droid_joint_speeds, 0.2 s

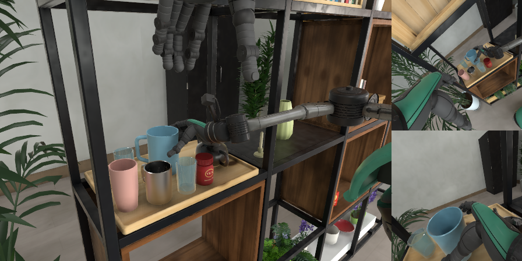R joints 92 1 -96 75 -158 58 -31, 617 202 130, 49 70 -52, 85 -51 12, 96, tips 15 -22 118, 21 116 118, 4 115 120, -13 116 117, -28 111 98. L joints 52 122 6 112 126 -95 22, 245 355 393, 0 0 -100, -100 0 0, 96, tips 15 12 123, 21 -106 124, 4 -106 125, -13 -107 122, -28 -104 102. Torso joints 352. Camera 1 565 429, 75 -56 -35, -60 -80 0

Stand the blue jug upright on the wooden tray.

[0.22, 0.47, 0.12, 0.71, 0.18, 0.27, -0.07, 0.00, -0.009, -0.001, 0.001, 0.000, 0.000, 0.000, 0.000, 0.000, 0.000, 0.000, 0.000, 0.000, 0.000, 0.000, 0.000, 0.00, -0.01, -0.01, 0.00, -0.01, 0.00, 0.00, 0.00, 0.000, 0.000, 0.000, 0.000, 0.000, 0.000, 0.000, 0.000, 0.000, 0.000, 0.000, 0.000, 0.000, 0.000, 0.000, 0.000]
